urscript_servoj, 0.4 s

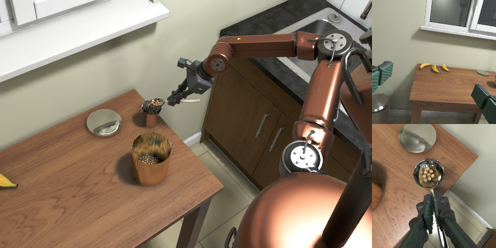R joints 86 124 -101 107 -69 40 -26, 492 -573 892, 48 3 -87, 29 -95 12, 5. L joints 4 52 38 94 -57 70 -66, 539 475 1065, 71 -70 -7, -71 -70 -12, 138. Torso joints 283. Camera 392 465 2034, 2 -64 -77, -97 -19 13
servoj([1.5082, 2.1555, -1.7605, 1.8622, -1.2058, 0.6932, -0.4495]) # right
rq_move(246) # right
servoj([0.0629, 0.9058, 0.6657, 1.6396, -0.9948, 1.2287, -1.1518]) # left
rq_move(0) # left
set_torso([0.283])

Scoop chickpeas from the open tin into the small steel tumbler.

servoj([1.4947, 1.9867, -1.5424, 1.8277, -1.5199, 1.0985, -0.2326]) # right
rq_move(255) # right
servoj([0.0633, 0.9062, 0.6655, 1.6386, -0.9940, 1.2298, -1.1524]) # left
